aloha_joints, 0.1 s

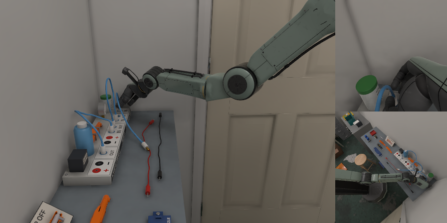R joints 2 35 54 -17 -38 79, 896 -35 55, 57 37 -73, 54 -84 0, 8, tips 22 37 129, 23 76 131, 8 53 90, -13 49 79. Torso joints 695. Base. Camera 105 768 467, 51 -77 -37, -84 -55 0
[0.040, 0.617, 0.948, -0.301, -0.655, 1.374, 0.07, 0.022, 0.037, 0.129, 0.023, 0.076, 0.131, 0.008, 0.053, 0.090, -0.013, 0.049, 0.079, 0.695, 0.000, 0.000, 0.000]

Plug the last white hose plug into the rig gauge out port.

[0.046, 0.597, 0.989, -0.285, -0.674, 1.354, 0.09, 0.022, 0.035, 0.129, 0.023, 0.078, 0.131, 0.008, 0.053, 0.090, -0.013, 0.048, 0.079, 0.695, 0.000, 0.000, 0.000]
